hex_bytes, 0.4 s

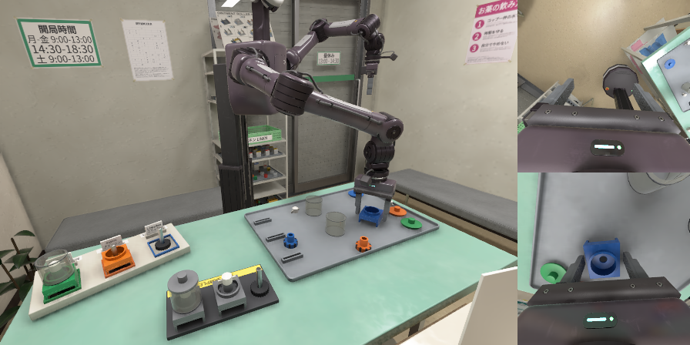R 345 423 709, 0 100 0, -80 0 61, 72. L 522 76 1240, 0 100 0, -38 0 -93, 110. Base. Camera 452, -2 35 94, 100 5 0

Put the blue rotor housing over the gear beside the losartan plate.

8008018008157FF7E48C5800800800800800800000800800800
